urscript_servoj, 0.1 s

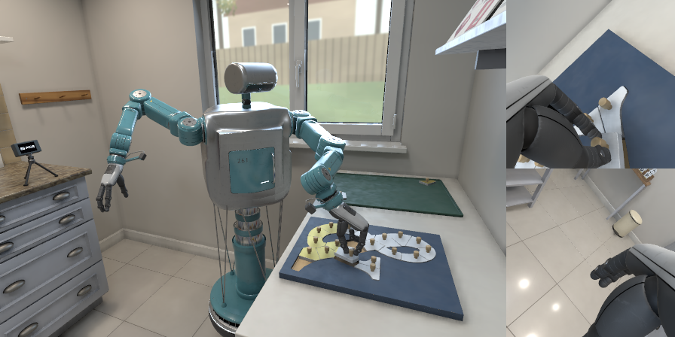R joints 70 147 -90 137 -107 29 -147, 198 -540 122, -5 0 -100, 88 -47 -5, 96, tips 15 -12 123, 21 106 124, 4 106 125. L joints 86 4 -80 46 37 -91 96, 674 141 59, 0 0 -100, -59 -81 0, 2, tips 15 -34 125, 16 -58 126, 7 -44 65. Torso joints 261. Base. Camera 1316 -299 527, -93 24 -28, 26 96 -4
servoj([1.2137, 2.5584, -1.5704, 2.3948, -1.8634, 0.5133, -2.5598]) # right
rq_move(0) # right
set_thumb([0.015, -0.012, 0.123]) # right
set_index([0.021, 0.106, 0.124]) # right
set_middle([0.004, 0.106, 0.125]) # right
servoj([1.5048, 0.0629, -1.3910, 0.8104, 0.6500, -1.5950, 1.6776]) # left
rq_move(249) # left
set_thumb([0.015, -0.034, 0.125]) # left
set_index([0.016, -0.058, 0.126]) # left
set_middle([0.007, -0.044, 0.065]) # left
set_torso([0.261])
set_base([0.000, 0.000, 0.0000])

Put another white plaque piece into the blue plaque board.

servoj([1.5051, 0.0608, -1.3898, 0.8077, 0.6496, -1.5966, 1.6801]) # left
rq_move(255) # left
set_thumb([0.016, -0.041, 0.123]) # left
set_index([0.017, -0.050, 0.124]) # left
